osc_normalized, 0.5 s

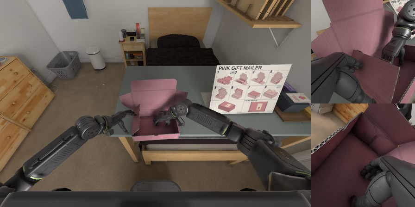R 453 -36 814, 0 1 -100, 10 100 1, 47, tips 13 11 103, 18 71 105, 4 71 105, -10 74 102, -23 75 92. L 408 127 912, 0 -50 -87, -93 31 -18, 81, tips 13 11 103, 16 -89 104, 3 -90 106, -11 -90 102, -24 -88 86. Base. Head 0 52. Camera 125 2 1437, 62 0 -79, 0 -100 0

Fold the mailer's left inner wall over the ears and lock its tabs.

[0.000, 0.000, 0.000, 0.000, 0.000, 0.000, -0.32, 0.000, 0.000, 0.000, 0.000, 0.000, 0.000, 0.000, 0.000, 0.000, 0.000, 0.000, 0.000, 0.000, 0.000, 0.000, 0.020, -0.035, -0.068, 0.349, -0.199, -0.427, -1.00, 0.000, 0.000, 0.000, 0.007, -0.003, -0.002, 0.000, 0.000, 0.000, 0.000, 0.000, 0.000, 0.000, 0.000, 0.000, 0.000, 0.000, 0.000, 0.000, 0.000]
